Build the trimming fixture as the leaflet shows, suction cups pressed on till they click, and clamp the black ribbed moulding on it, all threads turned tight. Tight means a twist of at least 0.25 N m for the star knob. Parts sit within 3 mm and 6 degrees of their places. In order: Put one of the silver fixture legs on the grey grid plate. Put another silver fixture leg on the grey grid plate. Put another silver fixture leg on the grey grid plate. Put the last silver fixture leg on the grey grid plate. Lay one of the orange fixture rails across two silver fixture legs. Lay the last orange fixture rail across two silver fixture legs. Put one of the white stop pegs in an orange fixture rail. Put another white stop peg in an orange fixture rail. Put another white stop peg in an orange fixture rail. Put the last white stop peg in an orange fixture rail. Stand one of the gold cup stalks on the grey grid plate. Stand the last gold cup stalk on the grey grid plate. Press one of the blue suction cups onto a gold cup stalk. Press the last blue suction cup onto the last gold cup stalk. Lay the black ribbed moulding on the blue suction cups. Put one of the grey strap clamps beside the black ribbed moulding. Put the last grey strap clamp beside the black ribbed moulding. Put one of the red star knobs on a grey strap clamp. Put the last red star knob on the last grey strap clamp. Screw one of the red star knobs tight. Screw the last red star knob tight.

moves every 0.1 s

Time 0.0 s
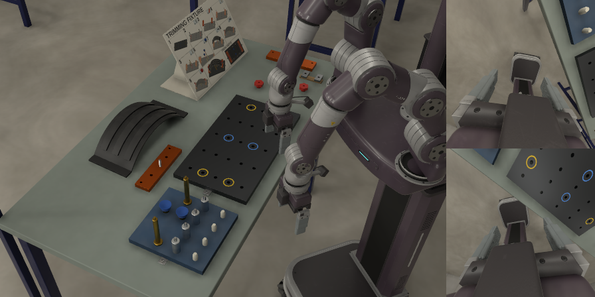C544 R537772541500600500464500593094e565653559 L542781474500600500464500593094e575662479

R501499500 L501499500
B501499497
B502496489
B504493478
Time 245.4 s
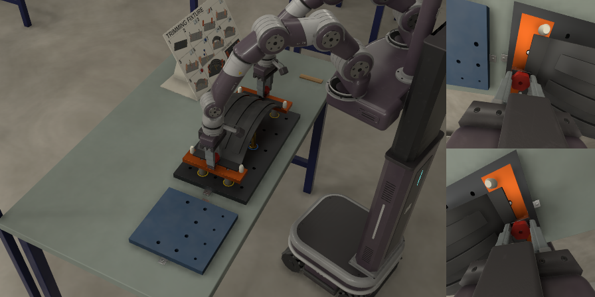C544 R534800641501600499569500573039e583694644 L487800550501600500552499585036e528687560

R501499500500556500500 L500499501501556500500
R501499500500556500500 L501499501501556500500
R501499500500556500500 L501499502501556500500
R501499500500556500500 L501499502501556500500
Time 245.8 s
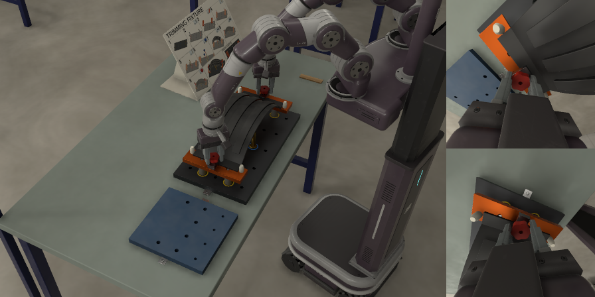C544 R534800641501600500600499501039e583694644 L487800550500600500598499522036e528687560

R501499500500556500500 L501499502501556500500
R501499500499556500500 L501499502501556500500
R501499500499552500500 L502499502501552499500
R501499500500533500500 L502499502501533499500
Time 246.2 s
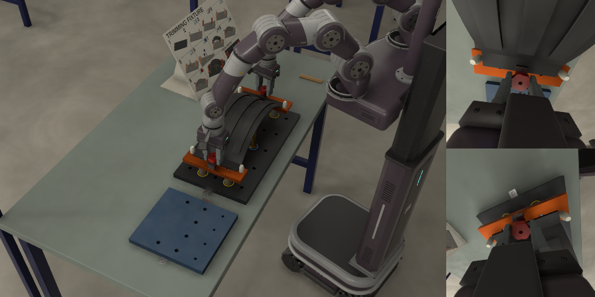C544 R534800641500600499577499436039e584694644 L487800550500600500589500453036e528687560

R501499500500513499500 L502499501501513499500
hold
hold
R501499500499500500511 L501499501500500499514
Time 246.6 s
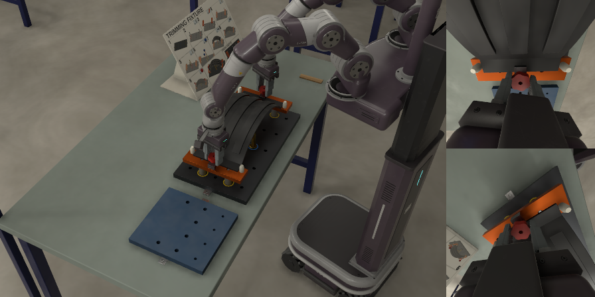C544 R534800641501600500562499422039e583694644 L487800550500600501577500436036e528687560

hold
hold
hold
R502499500500496500500 L502499500501496500500
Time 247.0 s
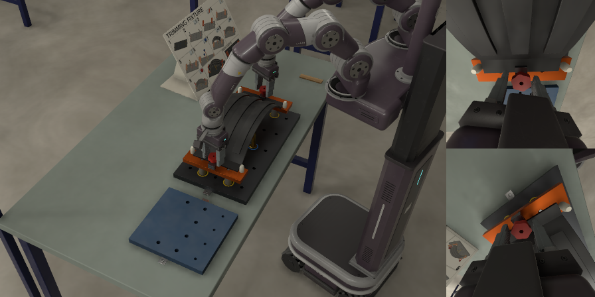C544 R533800641501600499562499422050e583694644 L486800551501600501577500436050e528687560

R502499500500478500500 L502498500500477500500
R502499500500457500500 L502498500500457500500
R502499500500446501500 L502499500499446500500
R502499500500444501500 L502499500499444500500
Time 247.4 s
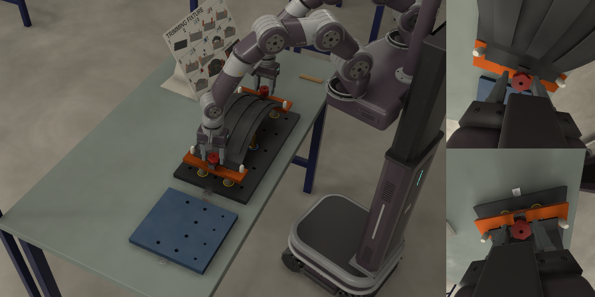C544 R534800641501600499592499462050e583694644 L487800550501600501598500482050e528687560

R501499500500444501500 L501499501499444500500
R501499500500444500500 L501499501500444500500
R501499500500444500500 L501499500500444500500
R502499500500444500500 L502498500500444499500
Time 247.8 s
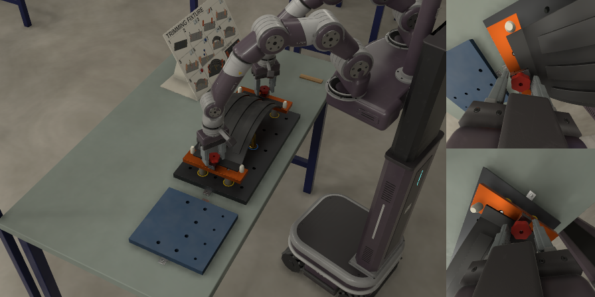C544 R534800641501600499591500541050e583694644 L487800551500600501581499559050e528687560

R502499500499444500500 L502498500500444499500
R502499500499444500500 L502499500499444500500
R501499501500445501500 L501499500499445500500
R501499501500445501500 L501499500500445500500
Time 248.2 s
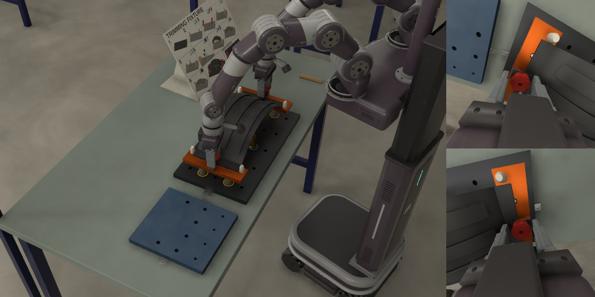C544 R534800641501600499543501590050e584694644 L487800551501600500523499597050e528687560

R501499500500444501500 L501499500500444500500
R501499500500444500500 L502499500499444500500
R502499500500444500500 L502498500499444500500
R502499500500444501500 L501498500500444500500
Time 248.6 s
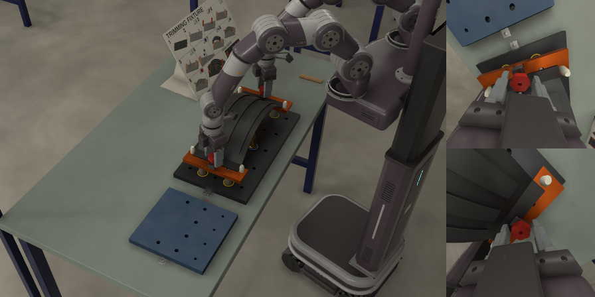C544 R534800641501600499456501590050e583695644 L487800550501600500438500579050e528687560

R502499500500444501500 L501499500500444500500
R501499500500444501500 L502499500500444500500
R501499500500444500500 L502499500500444500500
R501499500500444500500 L501499500499444500500
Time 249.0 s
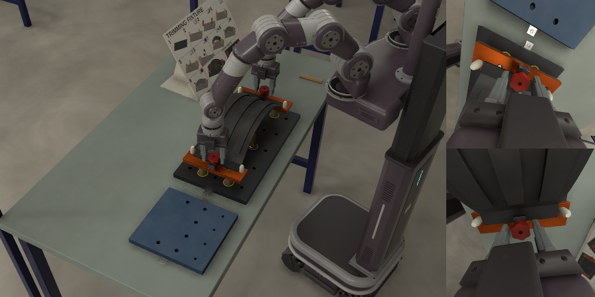C544 R534800641501600499405501530050e583695644 L487800550501600501400501510050e528687560

R501499500500444501500 L501499501499444500500
R502499500500444501500 L501499501500445500500
R502499500500444501500 L502498500500445500500
R501499500500445500500 L502498500499444500500
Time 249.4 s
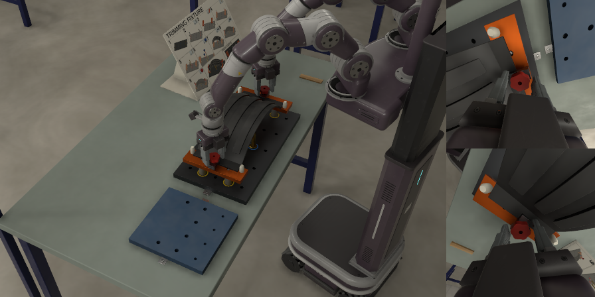C544 R534800641501600499412500452050e584694644 L487800551501600501424502435050e528687560

R501499500500445500500 L501499500499444500500
R501499500499448501477 L501499500500448500476
R502499500499466501500 L501499500500466500500
hold
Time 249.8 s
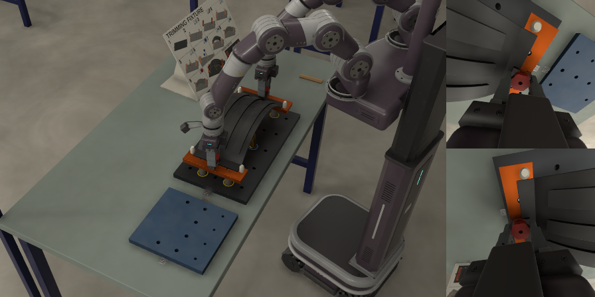C544 R534800641501600499462499408038e584695644 L487800551501600502482502402039e528687560

R502499500500498500500
R502499500500504500500 L502499500500504500500
R502499500500521500500 L502499500500521500500
R502499500501541499500 L502499500500541500500
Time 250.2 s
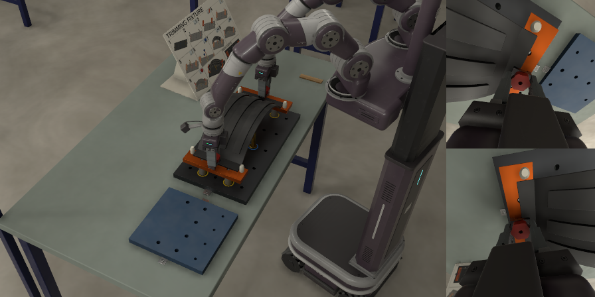C544 R534800641501600499453499412038e584694644 L487800551501600501473501404039e528687560

R502499500501551499500 L501499500501551500500
R501499500500553499500 L501499500501553500500
R501499500500553500500 L501499500501553500500
R501499500500553499500 L501499500500553501500
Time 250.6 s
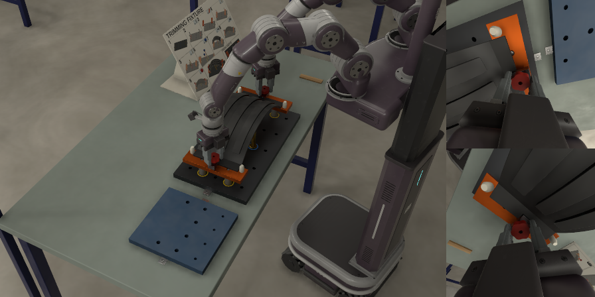C544 R534800641501600499406500467038e584695644 L487800551501600501415502448039e527687560

R501499500500553499500 L501499500501553501500
R501499500500553499500 L501499500501553500500
R501499500501553499500 L501498499501553500500
R501499500500553499500 L501498500501553500500
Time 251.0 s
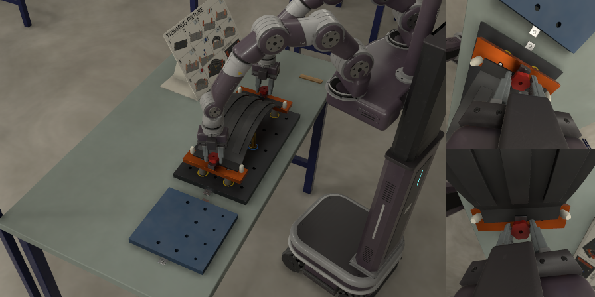C544 R534800641500600499409501541038e584695644 L487800551501600501402501522039e528687560

R501499501500553499500 L501498500500553500500
R502499501500554499500 L501498500500554501500
R501499500500554499500 L500498500501554500500
R501499500499553499500 L500498500501553500500
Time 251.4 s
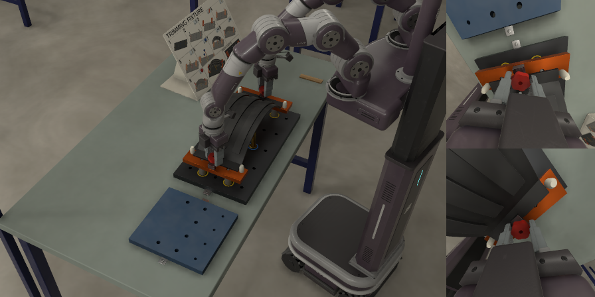C544 R534800641501600500464500593037e584695644 L487800551501600501445500584039e528687560

R500499500499553500500 L500498500501553500500
R500499500499553500500 L500498500501553501500
R501499500500553500500 L500498501501553501500
R501499500500553499500 L500498501501553501500
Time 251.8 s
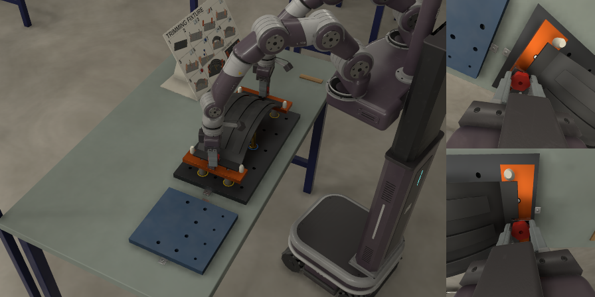C544 R534800641500600499538500593037e583695644 L487800550501600500518499598039e528687560

R501498500500553499500 L500498501501553500500
R501498500500553500500 L501499501501553500500
R501498500500553500500 L501499501501553500500
R501498500500553500500 L501499501501554500500
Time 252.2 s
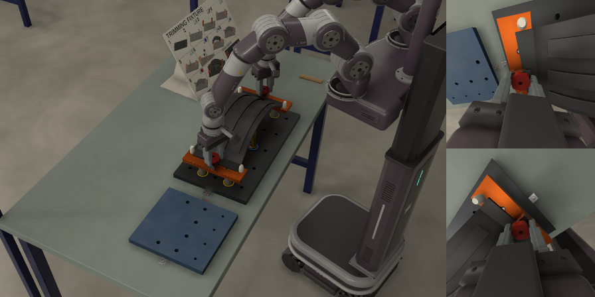C544 R534800641501600500591499541037e583695644 L487800550500600500581500559039e528687560

R501498500500553500500 L501498501501554500500
R501498500500550500500 L501498501501550499500
R501498500500532500500 L501498501501532499500
R501498500500513500500
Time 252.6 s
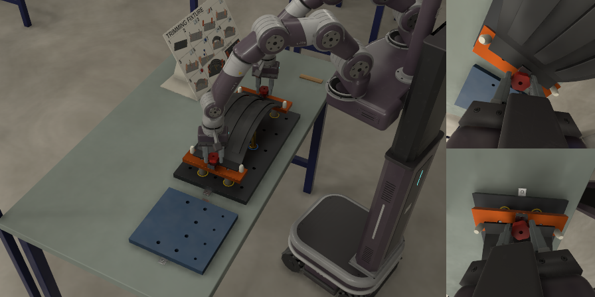C544 R534800641501600499598499480037e583695644 L487800550500600500600500500039e528687560

hold
hold
R501498500500515500500 L502498501501515499500
R501498500500528500500 L502498501501528499500
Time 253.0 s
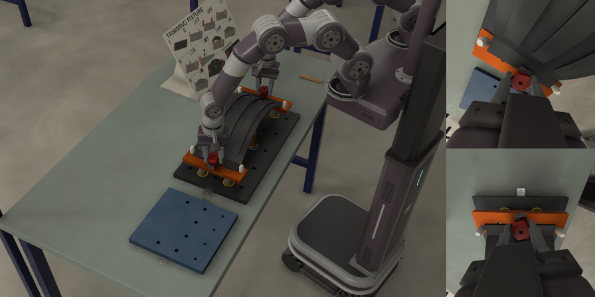C544 R534800641500600499595500468037e583694644 L487800550500600501599500489039e528687560

R501498500500523499500 L502498501501523500500
L501498501500510500500
hold
hold
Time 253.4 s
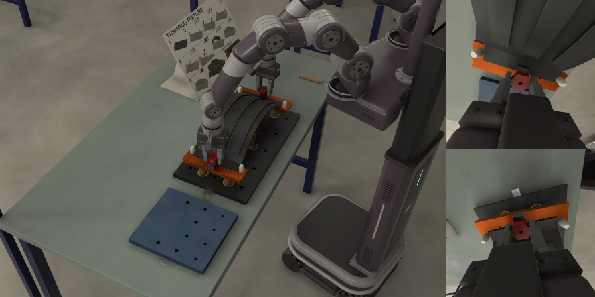C544 R534800641500600499587499450037e583694644 L487800550501600501595500469039e528687560

R501498500500508500500 L502498501500508500500
R501498500500515500500 L502498501500514500500
R501498500500512499500 L502498501500512500500
L501498501
